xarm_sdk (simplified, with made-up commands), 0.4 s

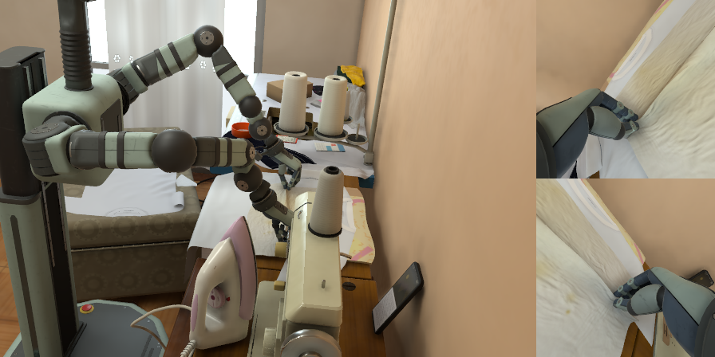R 592 -74 31, 1 1 -100, 100 -3 1, 0, tips 12 33 105, 21 43 105, 5 44 105, -8 36 47. L 591 223 33, 2 0 -100, -100 3 -2, 0, tips 13 -30 105, 20 -40 105, 5 -41 106, -9 -36 47. Camera 608 -1264 811, -5 89 -45, 99 9 6
right.set_servo_cartesian([592.3, -74.4, 31.5, 179.6, -0.4, 88.6])
right.set_gripper_position(0)
right.move_thumb(12.2, 33.3, 104.8)
right.move_index(20.6, 42.7, 105.4)
right.move_middle(5.0, 44.3, 105.0)
right.move_ring(-8.4, 35.9, 47.0)
left.set_servo_cartesian([591.3, 223.4, 32.6, -178.8, -0.2, -91.7])
left.set_gripper_position(0)
left.move_thumb(12.8, -29.9, 104.8)
left.move_index(20.2, -39.7, 104.8)
left.move_middle(5.2, -41.1, 105.8)
left.move_ring(-8.8, -36.4, 46.8)

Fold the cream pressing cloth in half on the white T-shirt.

right.set_servo_cartesian([596.3, -74.7, 49.1, 179.6, -0.3, 88.5])
right.set_gripper_position(4)
right.move_thumb(14.3, 47.4, 99.4)
right.move_index(18.4, 36.1, 103.1)
right.move_middle(4.6, 39.7, 102.9)
right.move_ring(-8.4, 36.0, 47.0)
left.set_servo_cartesian([596.5, 223.1, 51.0, -179.6, -0.1, -91.7])
left.set_gripper_position(6)
left.move_thumb(13.7, -42.9, 99.8)
left.move_index(18.2, -35.0, 102.9)
left.move_middle(4.2, -34.1, 101.9)
left.move_ring(-8.7, -35.9, 47.0)
